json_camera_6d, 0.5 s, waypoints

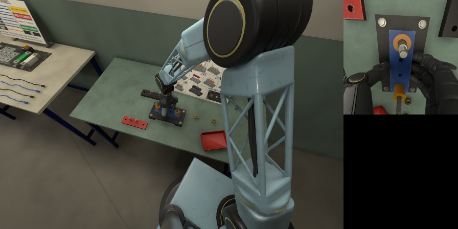R -28 -26 898, 0 51 86, 30 -82 49, 46, tips 0 -36 175, 30 33 178, 0 33 178, -30 34 178. Camera 821, 0 -51 -86
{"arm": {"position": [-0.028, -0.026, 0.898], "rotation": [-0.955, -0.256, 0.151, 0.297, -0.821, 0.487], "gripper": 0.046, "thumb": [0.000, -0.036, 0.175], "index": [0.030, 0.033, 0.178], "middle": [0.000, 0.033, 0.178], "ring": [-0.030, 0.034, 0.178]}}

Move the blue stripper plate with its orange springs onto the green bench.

{"arm": {"position": [-0.028, -0.059, 0.842], "rotation": [-0.955, -0.257, 0.150, 0.297, -0.821, 0.488], "gripper": 0.031, "thumb": [0.000, -0.004, 0.163], "index": [0.030, 0.015, 0.173], "middle": [0.000, 0.016, 0.173], "ring": [-0.030, 0.016, 0.173]}}
